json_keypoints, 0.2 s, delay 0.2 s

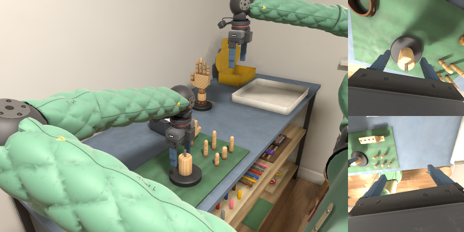R 525 -492 341, 0 0 -100, 0 -100 0, 110. L 568 -128 93, 1 0 -100, 0 -100 0, 80. Camera 180 493 603, 50 -75 -44, -84 -54 -3
{"right": {"points": [525.4, -492.3, 461.1, 525.3, -427.1, 341.3, 525.3, -557.1, 341.0]}, "left": {"points": [567.4, -128.3, 212.8, 568.3, -177.9, 92.6, 568.2, -77.8, 93.0]}}

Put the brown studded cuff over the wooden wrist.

{"right": {"points": [526.5, -491.3, 461.1, 526.4, -426.2, 341.1, 526.4, -556.2, 341.1]}, "left": {"points": [629.9, -64.0, 213.1, 630.7, -113.5, 92.9, 630.6, -13.4, 93.3]}}
